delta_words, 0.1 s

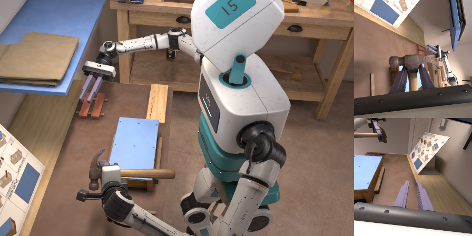R -307 997 1218, -27 35 -90, -96 0 29, 24. L -173 933 795, -30 45 84, -4 -89 46, 32. Base. Camera 1974, 4 66 75, 100 -6 0

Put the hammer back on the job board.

R right 0 tipaway 0 L left 17 down 13 near 8 tipnear 9 cw 1 tipright 1 close 31 B500500500
